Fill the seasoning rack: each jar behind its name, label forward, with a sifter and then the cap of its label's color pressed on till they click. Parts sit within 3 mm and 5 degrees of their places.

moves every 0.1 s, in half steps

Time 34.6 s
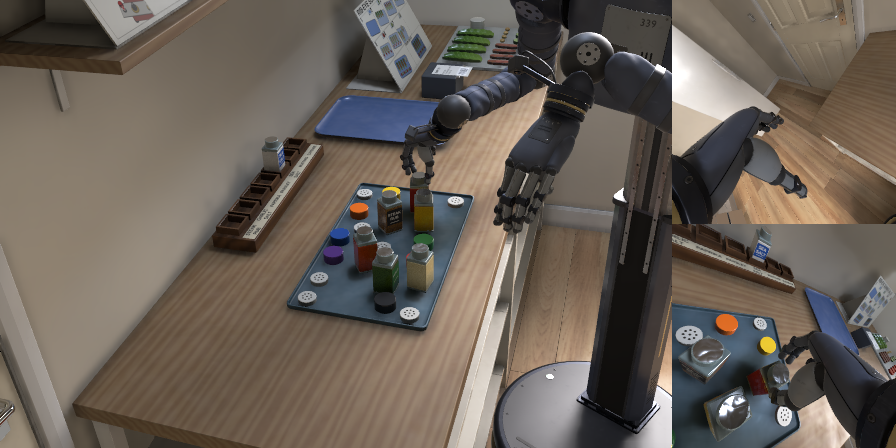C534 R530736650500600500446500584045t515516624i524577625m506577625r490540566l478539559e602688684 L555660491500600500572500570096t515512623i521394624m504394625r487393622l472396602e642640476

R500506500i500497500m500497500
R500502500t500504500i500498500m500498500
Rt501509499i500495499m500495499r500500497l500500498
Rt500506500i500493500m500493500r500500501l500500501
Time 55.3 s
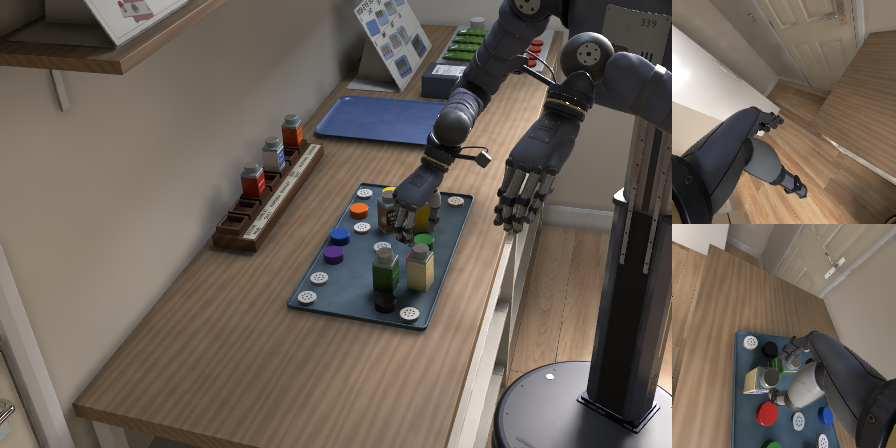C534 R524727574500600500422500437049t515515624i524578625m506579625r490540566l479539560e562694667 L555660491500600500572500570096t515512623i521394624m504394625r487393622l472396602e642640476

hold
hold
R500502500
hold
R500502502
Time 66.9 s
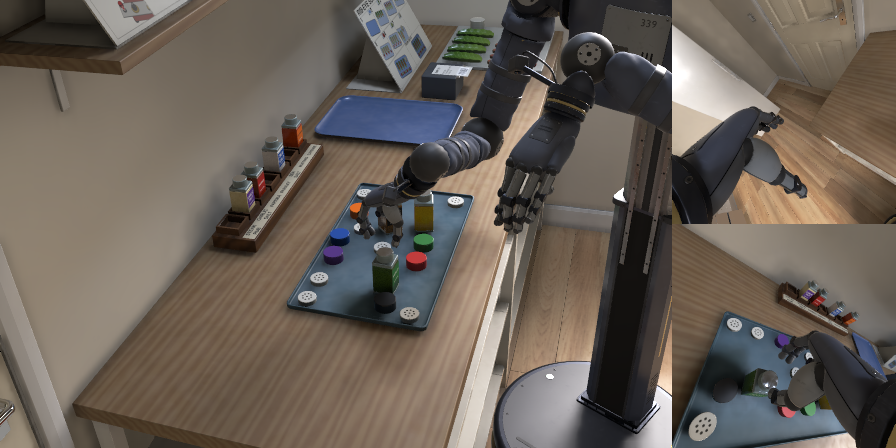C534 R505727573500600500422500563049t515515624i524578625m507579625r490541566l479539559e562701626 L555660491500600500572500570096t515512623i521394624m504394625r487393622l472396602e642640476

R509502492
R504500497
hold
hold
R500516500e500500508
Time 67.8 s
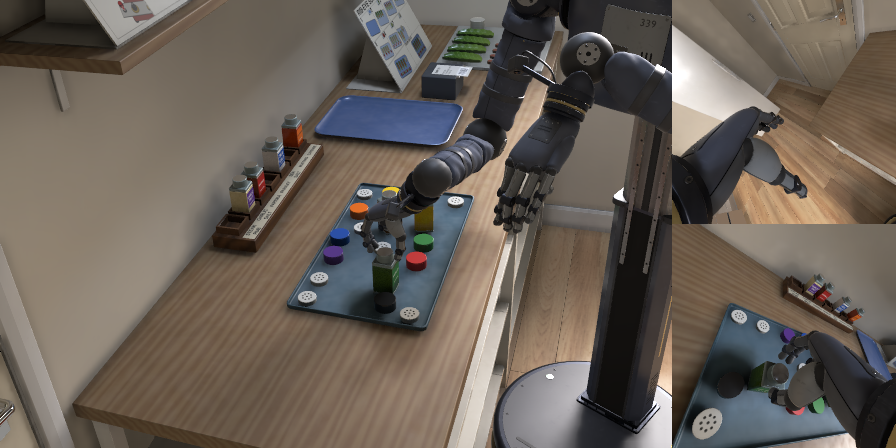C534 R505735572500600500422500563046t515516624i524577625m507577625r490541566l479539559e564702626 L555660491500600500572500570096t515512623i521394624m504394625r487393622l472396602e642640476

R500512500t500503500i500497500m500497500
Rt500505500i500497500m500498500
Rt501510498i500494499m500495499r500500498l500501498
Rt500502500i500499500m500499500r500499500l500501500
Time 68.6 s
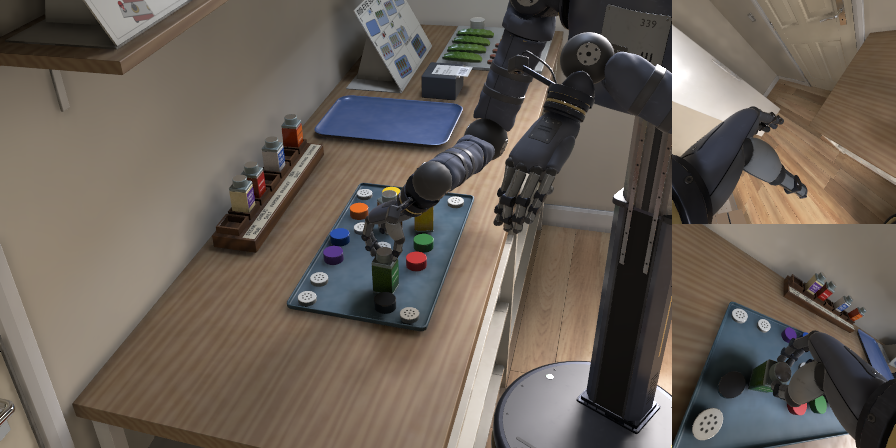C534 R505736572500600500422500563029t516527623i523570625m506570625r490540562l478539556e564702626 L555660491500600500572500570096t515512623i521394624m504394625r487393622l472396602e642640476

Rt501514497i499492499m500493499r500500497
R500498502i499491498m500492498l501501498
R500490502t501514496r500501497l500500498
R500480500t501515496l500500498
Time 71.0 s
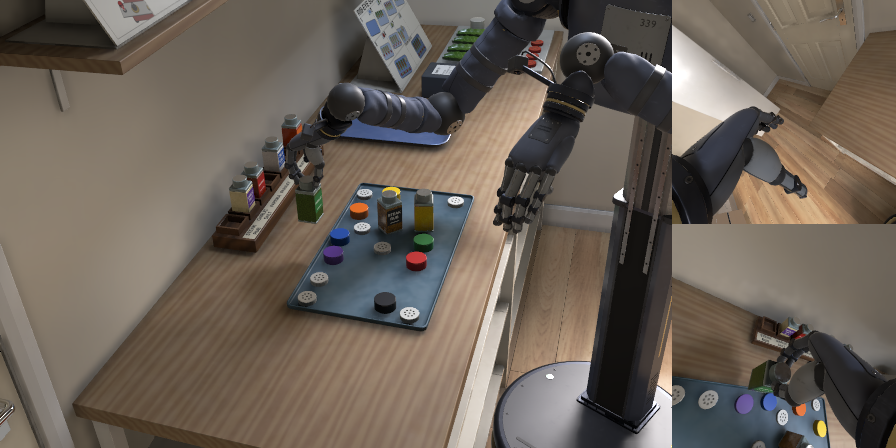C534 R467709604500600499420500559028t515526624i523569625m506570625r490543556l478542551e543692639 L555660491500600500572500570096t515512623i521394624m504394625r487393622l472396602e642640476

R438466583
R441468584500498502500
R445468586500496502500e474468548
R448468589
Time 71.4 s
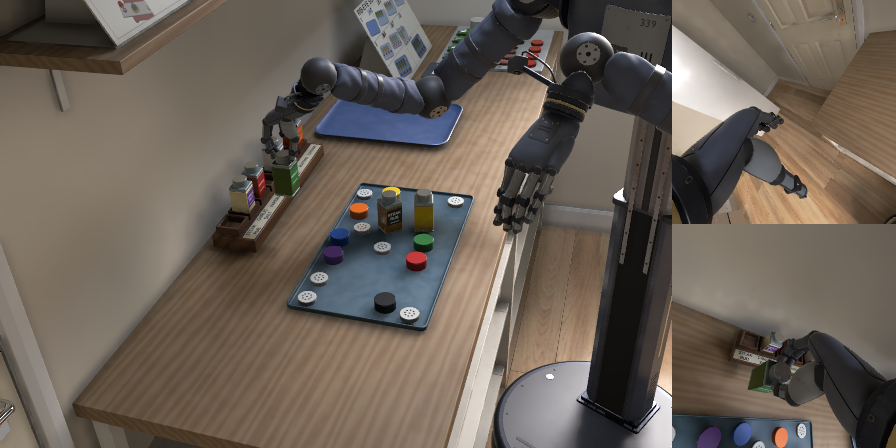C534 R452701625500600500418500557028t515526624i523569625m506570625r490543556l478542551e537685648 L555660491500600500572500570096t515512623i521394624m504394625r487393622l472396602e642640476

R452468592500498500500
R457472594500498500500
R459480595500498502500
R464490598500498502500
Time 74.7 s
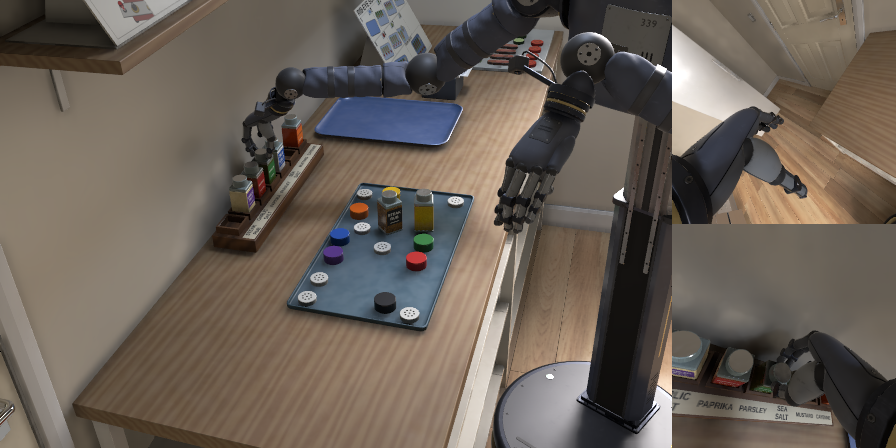C534 R434728677500600500416500554030t515525624i524570626m506570625r490543556l478542551e535678664 L556660491500600500572500570096t515512623i521394624m504394625r487393622l472396602e642640476

Rt500498500i500503500m500503500
R500498502t500497499i500504499m500504499
R500494500t500494500i500505500m500505500r500499502l500499501
R500480500t500494500i500504500r500499504l501498505
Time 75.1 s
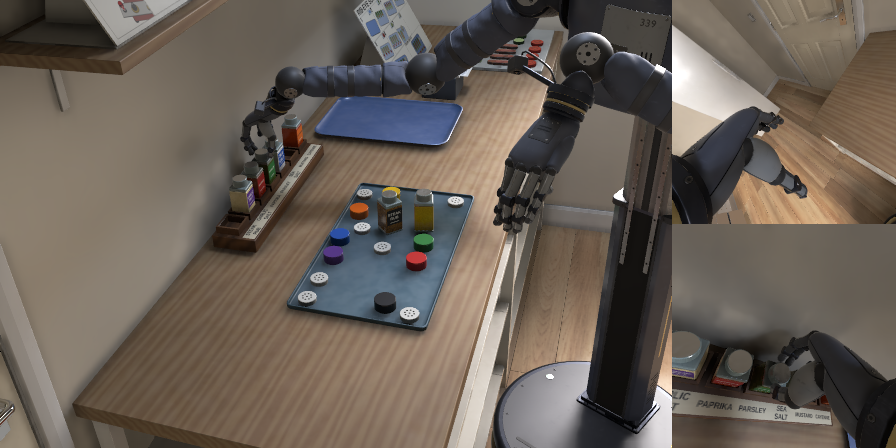C534 R434728677501600500416500554037t515522624i523574625m506574625r490542557l478542551e535678664 L555660491500600500572500570096t515512623i521394624m504394625r487393622l472396602e642640476

R504464497i500503500l500499503e505494515
R523462492500490500500m500501500r500499506l501499506
R541468482500478500500t500497500i500503500m500503500l500499504
R560476472500470500500r500499505
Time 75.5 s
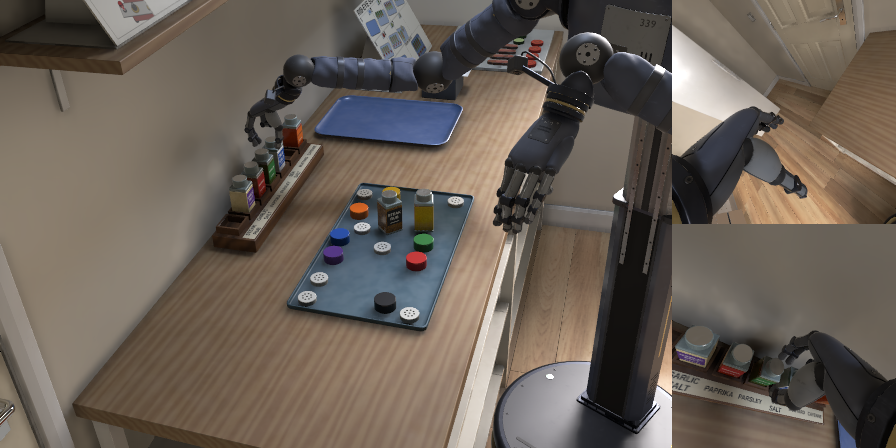C534 R440720674500600500411500545046t515516624i524577625m506578625r490541564l478540558e540679669 L555660491500600500572500570096t515512623i521394624m504394625r487393622l472396602e642640476

R571480466500464500500r500500502
R578488463500462500500r500500502l501500501
R578494463500462498500
R576500463498462498500
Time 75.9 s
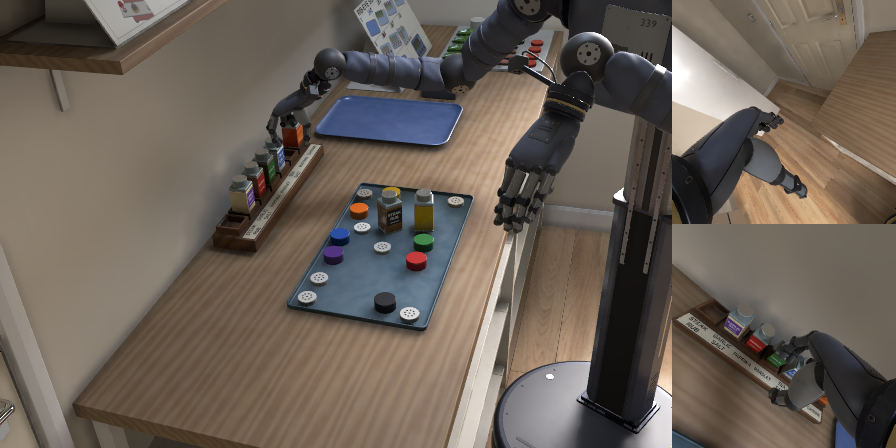C534 R457717666500600501402500518049t515515624i524579625m506579625r490541566l479539559e556684678 L555660491500600500572500570096t515512623i521394624m504394625r487393622l472396602e642640476

R576506461498462498500
R578510463500464498500
R578510463500464500500
R576512463498462500500
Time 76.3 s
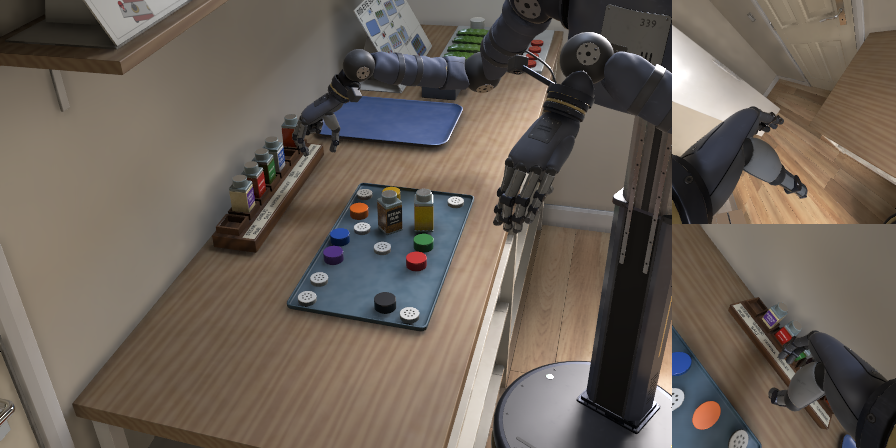C534 R473719658499600501400499491049t515515624i524579625m506579625r490541566l479539559e571687683 L555660491500600500572500570096t515512623i521394624m504394625r487393622l472396602e642640476

R576512463498462498500
R576512461500462498500
R576512461500464498500
R576510463500464498500
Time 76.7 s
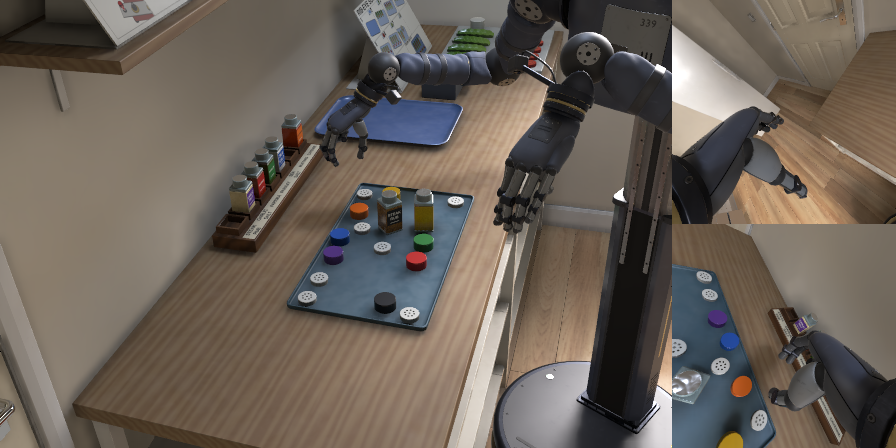C534 R490722649500600500407500464049t515515624i524579625m506579625r490541566l479539559e584685688 L555660491500600500572500570096t515512623i521394624m504394625r487393622l472396602e642640476

R576510463500462500500
R576512463498462500500
R576512463498464498500
R575510464500464498500
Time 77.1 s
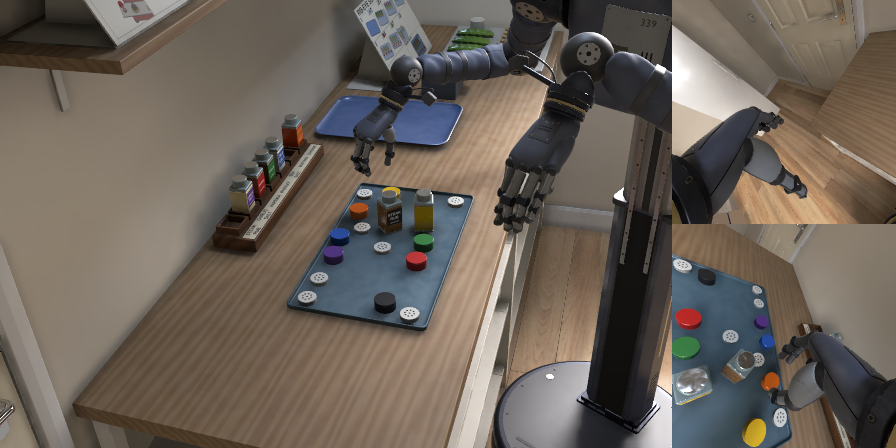C534 R507724641500600500421500439049t515515624i524579625m506579625r490541566l479539559e594681692 L555660491500600500572500570096t515512623i521394624m504394625r487393622l472396602e642640476

R575510464500464498500
R575512464500470500500
R575512464500480500500
R567508469500490498500
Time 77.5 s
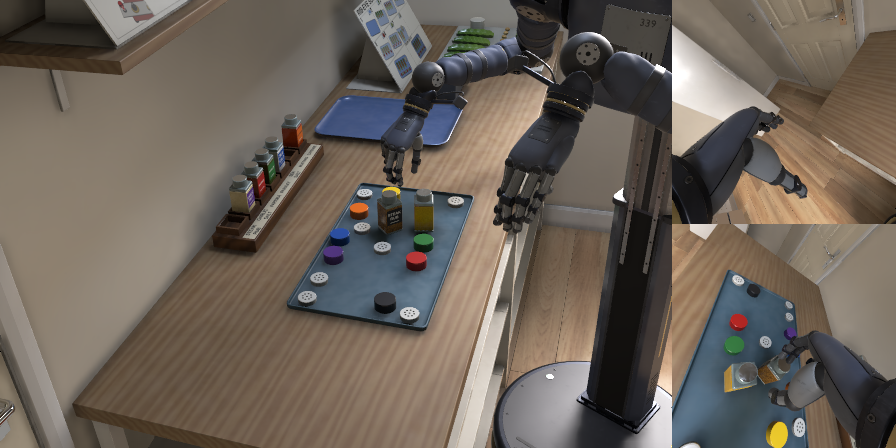C534 R523726634500600501434500425049t515515624i524579625m506579625r490541566l479539559e603677695 L555660491500600500572500570096t515512623i521394624m504394625r487393622l472396602e642640476

R556506473
R539506480
R524504487498500500500
R511502494
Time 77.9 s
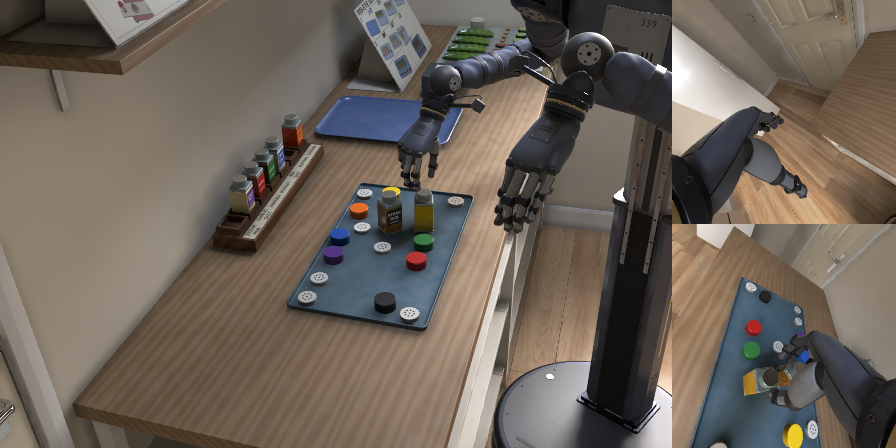C534 R530727630500600500434500425049t515515624i524579625m506579625r490541566l479539559e611677693 L556660491500600500572500570096t515512623i521394624m504394625r487393622l472396602e642640476

hold
hold
hold
R500516500
R500534500
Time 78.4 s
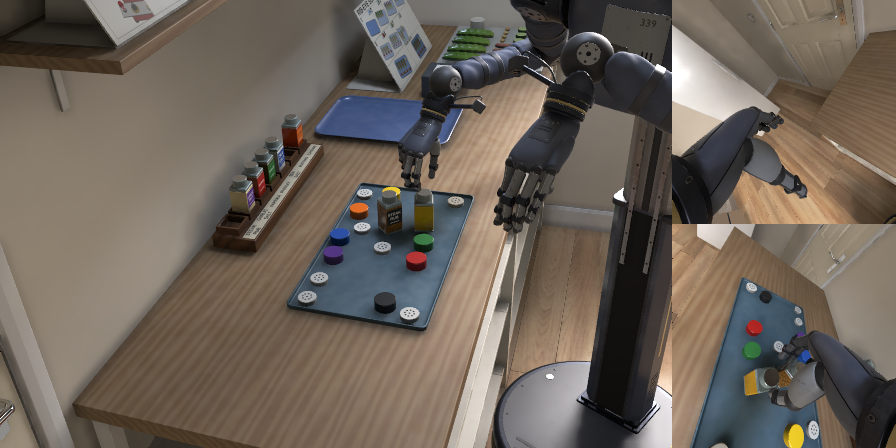C534 R531728630500600500434500425049t515515624i524579625m506579625r490541566l479539559e611677693 L555660491500600500572500570096t515512623i521394624m504394625r487393622l472396602e642640476

R502540502
R500534500t500504500i500496500m500496500
R500522500t500505500i500498500m500498500
R500512500t500503500i500497500m500497500
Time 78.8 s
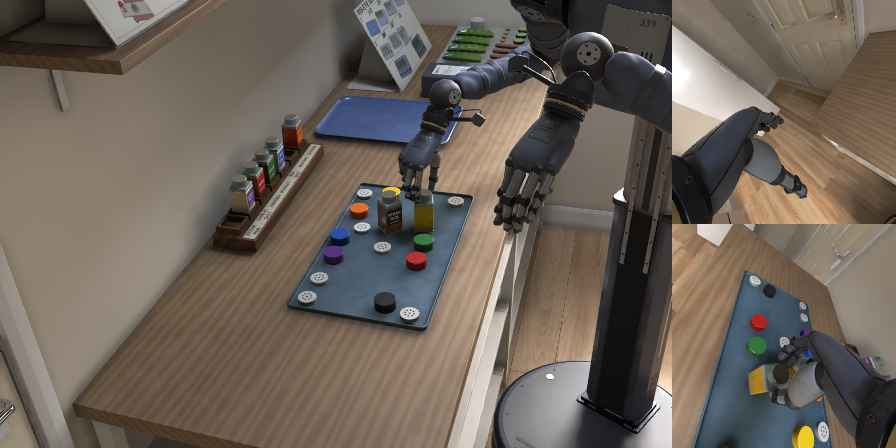C534 R531736630500600500434500425044t515518624i524576625m506576625r490541566l479539559e612679691 L555660491500600500572500570096t515512623i521394624m504394625r487393622l472396602e642640476

Rt500504500i500498500m500498500
Rt501510499i500494499m500495499r500500497l500500498
Rt500502500i500499500m500499500r500499500l500499500
Rt500506499i500496499m500496499r500500499l500500499
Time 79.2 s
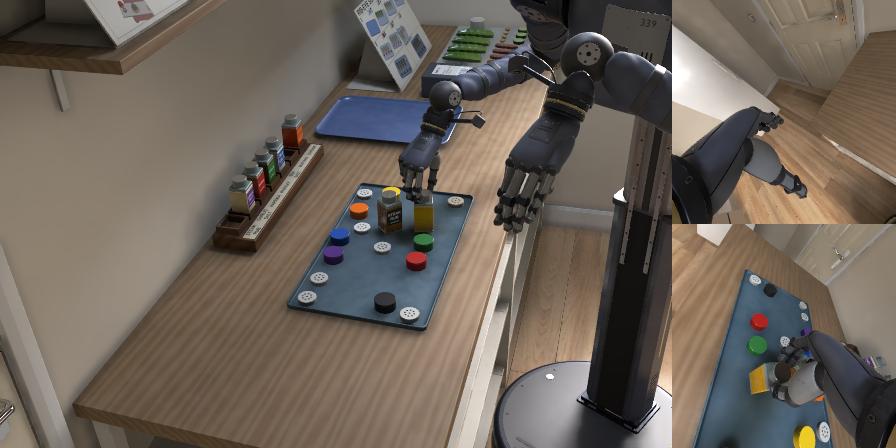C534 R531736630500600500434500425033t516524624i523572625m506573625r490540565l479539558e612679691 L555660491500600500572500570096t515512623i521394624m504394625r487393622l472396602e642640476

Rt501511498i499494499m500494499r500500497l500500498
Rt501515497i499492499m500492498r500500497l501500497
Rr500500497l501500497
Rt501513497i500492499m500493499r500500497l501501498
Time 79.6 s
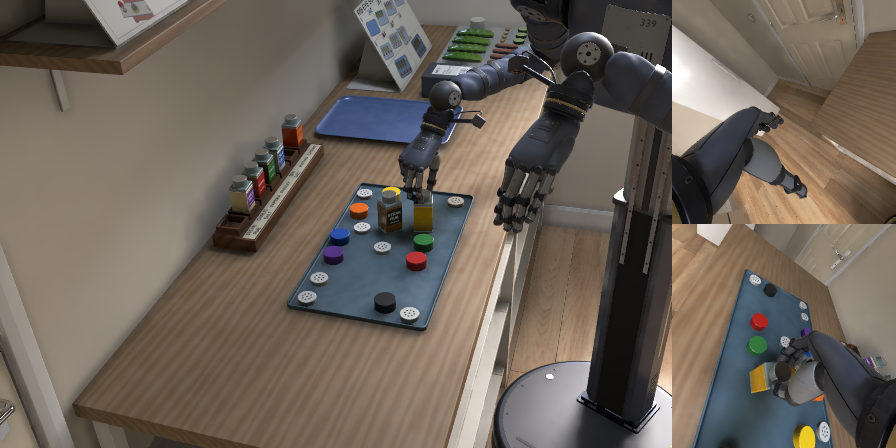C534 R531736630500600500434500425028t516527624i523570625m506570624r491540562l479539556e612679691 L555660491500600500572500570096t515512623i521394624m504394625r487393622l472396602e642640476

R500498500i500491499l500500498
R500490500t501514496m500492498r499500497l500500498
R500480500t501515496i499491498m500492498r499500497l500500498
R500462500
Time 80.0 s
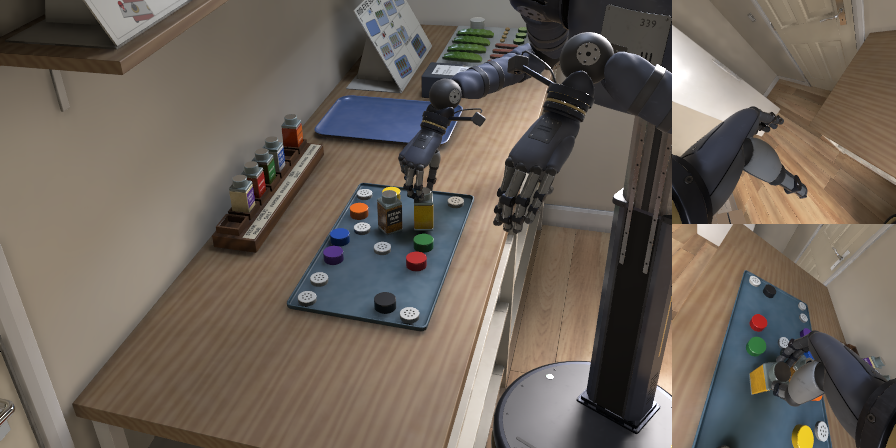C534 R531734630500600500434500425028t516527624i524569625m506569625r490540559l479540553e612678691 L555660491500600500572500570096t515512623i521394624m504394625r487393622l472396602e642640476

R500450500
R500452500t501516496r500501499l500501499
R500460500
R500478500
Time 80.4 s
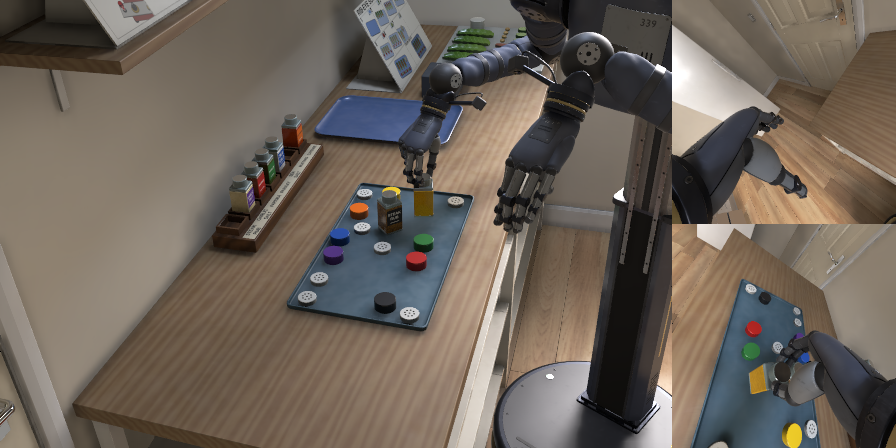C534 R531725630500600500434500425028t515526624i524569625m506569625r490540557l479540552e610676694 L555660491500600500572500570096t515512623i521394624m504394625r487393622l472396602e642640476

R500492500r500501499l500501499
hold
hold
R498480502r500502499
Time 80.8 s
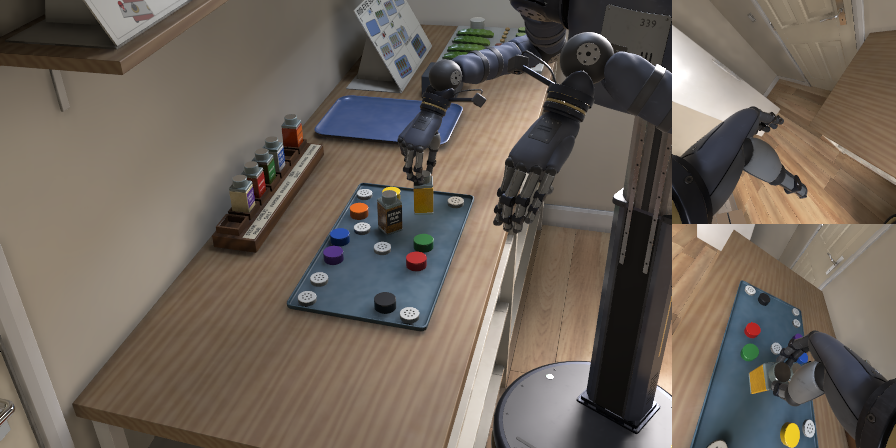C534 R531724630500600500434500425028t515526624i524569625m506569625r490542556l478541551e610676694 L555660491500600500572500570096t515512623i521394624m504394625r487393622l472396602e642640476

R495460505500502500500
R490446510502512500500e494502501
R485440515502524500500
R467442531500532500500
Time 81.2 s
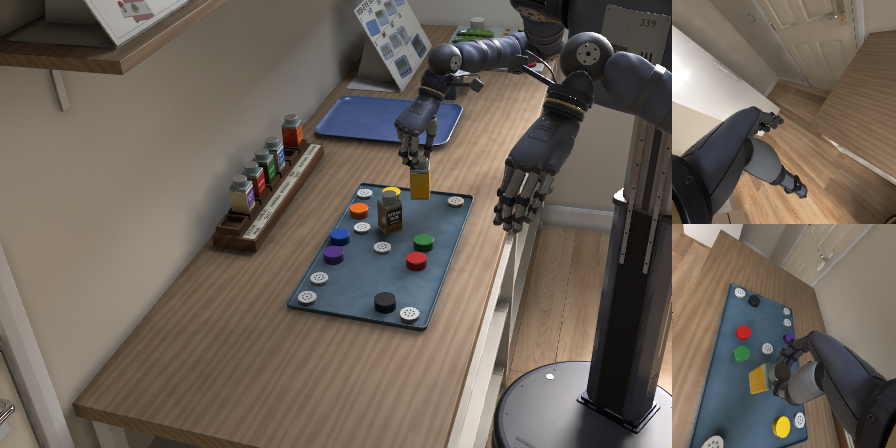C534 R528713632500600500428500431028t515526624i524569625m506569625r490543556l478542551e609676695 L555660491500600500572500570096t515512623i521394624m504394625r487393622l472396602e642640476

R450452546500536500500
R437466557500538500500
R432478562500538500500
R431486564500538500500
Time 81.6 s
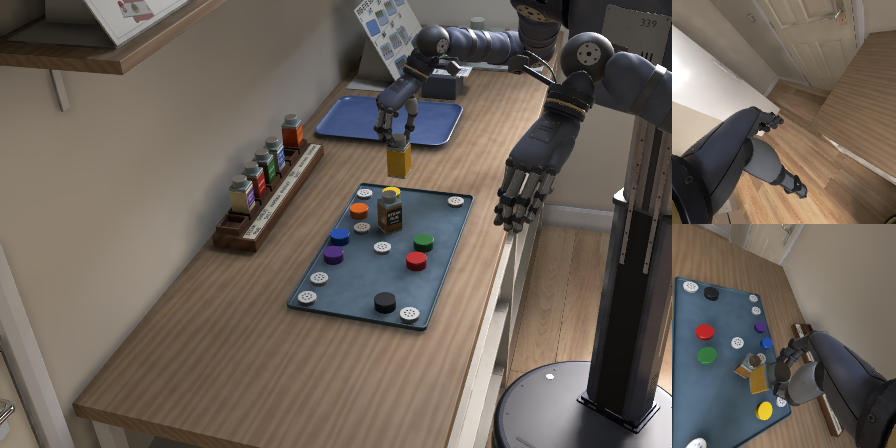C534 R518706642500600500413500451028t515526624i524569625m506569625r490543556l478542551e603678694 L555660491500600500572500570096t515512623i521394624m504394625r487393622l472396602e642640476

R433486564500538500500
R432488562502538500500
R432488562502538502500
R433490564502538502500
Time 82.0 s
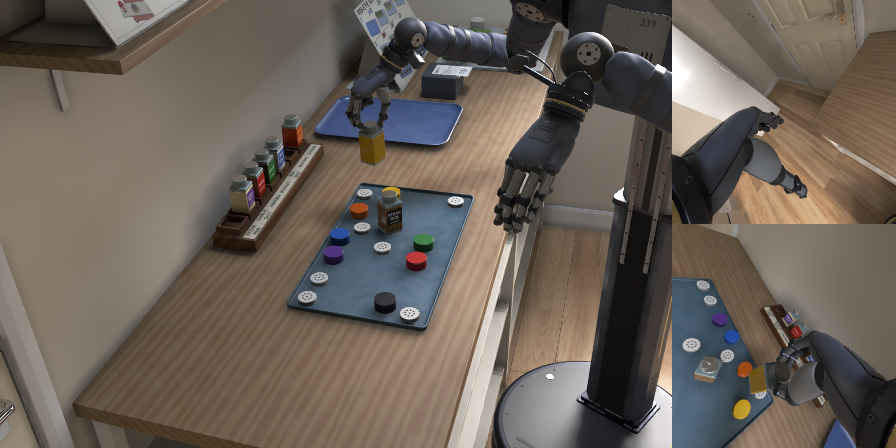C534 R501703657500600500402500481028t515526624i524569625m506569625r490543556l478542551e593680693 L555660491500600500572500570096t515512623i521394624m504394625r487393622l472396602e642640476

R433490564500538500500
R433490564500538500500
R432490562502538502500
R432490562502538502500
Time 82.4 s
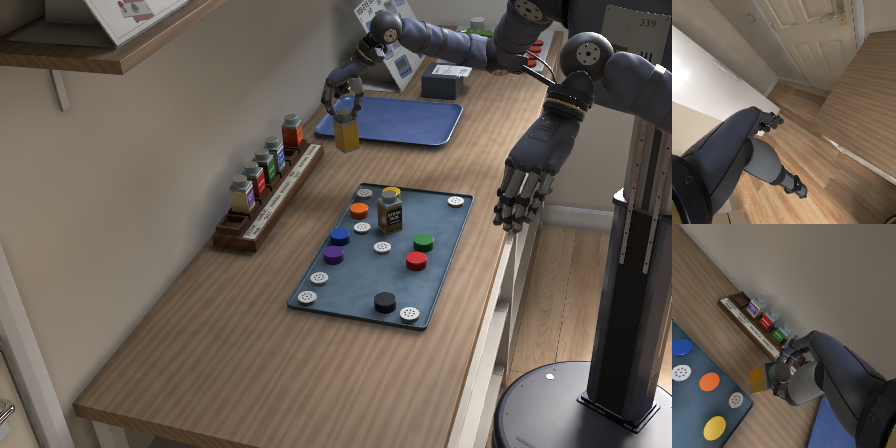C534 R486701671501600500400501510028t515526624i524569625m506569625r490543556l478542551e581681692 L555660491500600500572500570096t515512623i521394624m504394625r487393622l472396602e642640476

R432490562500538500500
R432490562500538500500
R432490562502538502500
R433490564502538502500
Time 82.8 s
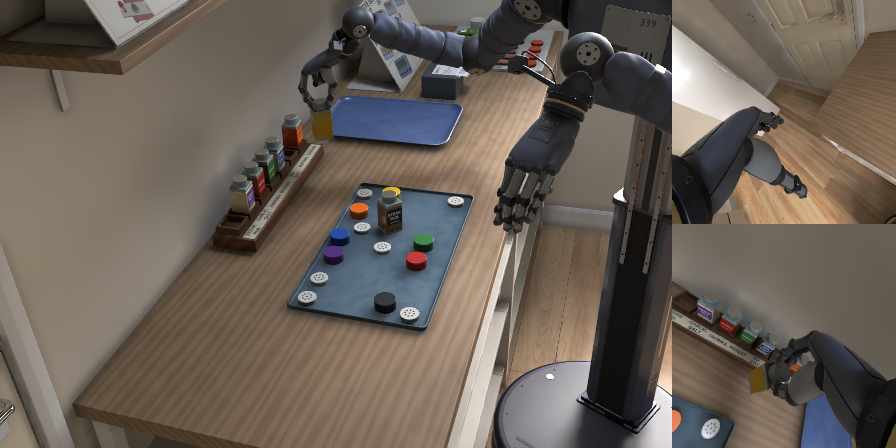C534 R471699685501600499407501538028t515526624i524569625m506569625r490543556l478542551e568678691 L555660491500600500572500570096t515512623i521394624m504394625r487393622l472396602e642640476

R433490564502538502500e434470496
R432496562502538500500e432466495
R432502562502538500500e431464491
R432514560502538502500e432464484
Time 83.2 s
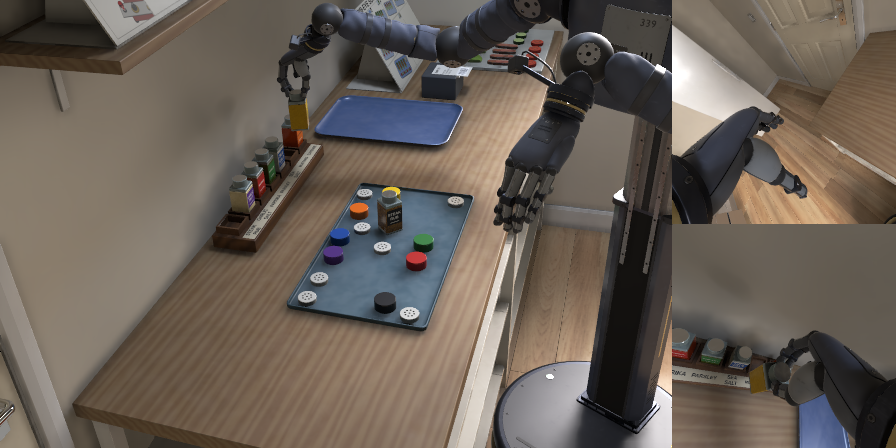C534 R456699699501600499422501563028t515526624i524569625m506569625r490543556l478542551e553672689 L555660491500600500572500570096t515512623i521394624m504394625r487393622l472396602e642640476

R437530555502536502500
R453552541502530502500
R471568528502522502500
R486572513502512502500
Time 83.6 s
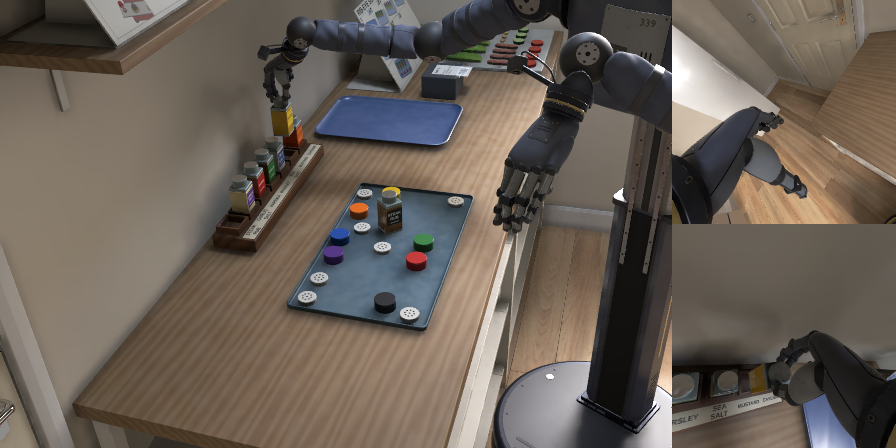C534 R446707708501600499437501578028t515526624i524569625m506569625r490543556l478542551e541667684 L555660491500600500572500570096t515512623i521394624m504394625r487393622l472396602e642640476

R494562503
R500546500
R500530500
R500514500
